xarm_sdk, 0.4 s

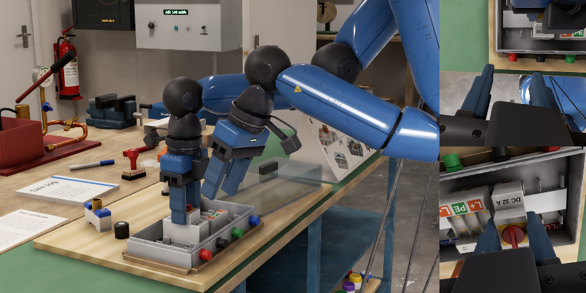R 423 232 86, 1 0 -100, -1 100 0, 35. L 320 277 165, 36 9 -93, -15 -98 -15, 47. Base. Camera -201 1155 498, 49 -83 -25, -86 -51 -1
right.set_servo_cartesian([422.8, 231.7, 85.5, -179.9, 0.7, -179.6])
right.set_gripper_position(319)
left.set_servo_cartesian([319.8, 277.5, 165.1, -170.6, -19.9, -11.8])
left.set_gripper_position(425)
base.move(0.0, 0.0, 0.0)

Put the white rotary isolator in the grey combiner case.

right.set_servo_cartesian([422.1, 231.0, 80.2, -179.8, 0.7, -179.3])
right.set_gripper_position(0)
left.set_servo_cartesian([322.9, 280.1, 163.6, -170.8, -19.7, -11.7])
base.move(0.3, 0.1, 0.0)
